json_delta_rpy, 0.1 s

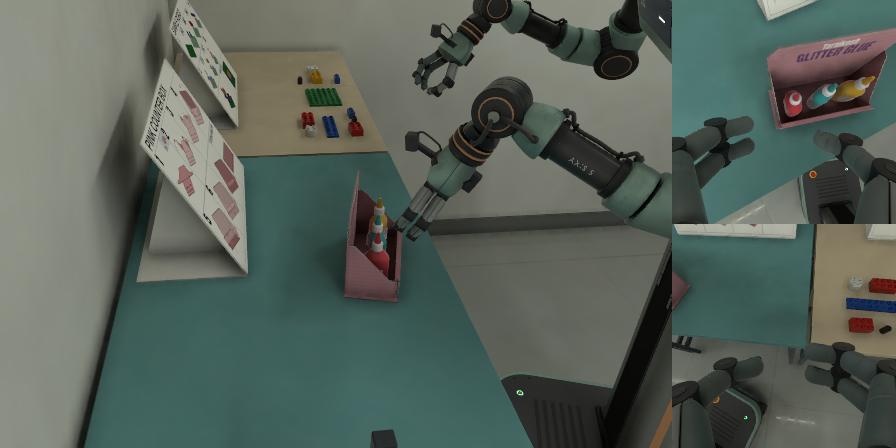R 501 -251 1025, 54 31 -78, 48 -88 -1, 36, tips 0 -27 129, 12 26 131, -12 26 130. L 477 306 1013, 45 -10 -89, -17 -98 2, 54, tips 0 36 134, 12 -35 135, -12 -35 135. Base. Camera 446 1146 1525, 15 -83 -53, -98 -19 3

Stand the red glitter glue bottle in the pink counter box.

{"right": {"position": {"x": -0.5, "y": 0.7, "z": 0.4}, "grip": 0.29}, "left": {"position": {"x": -8.9, "y": 7.0, "z": 3.6}, "rotation": {"roll": 0.2, "pitch": -0.1, "yaw": 0.1}}}
